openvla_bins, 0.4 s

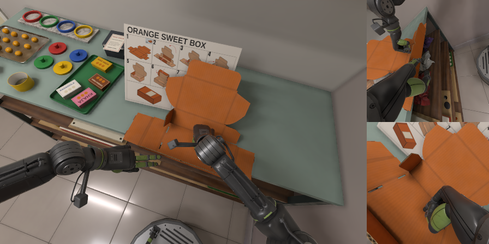R 49 82 677, -7 50 86, 6 -86 51, 0, tips 21 44 80, 17 47 124, 6 44 74, -10 40 66, -22 38 60. L -196 158 606, -11 37 92, -98 13 -17, 59, tips 34 -78 99, 27 -144 97, 5 -161 93, -9 -38 59, -21 -38 55. Base. Camera 1510, 6 -46 -89

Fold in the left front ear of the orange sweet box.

128 128 128 128 128 128 0 128 128 128 128 128 128 128 128 128 128 128 128 128 128 128 80 117 142 108 136 161 150 128 128 128 128 128 128 128 131 132 128 128 128 128 128 128 128 128 128
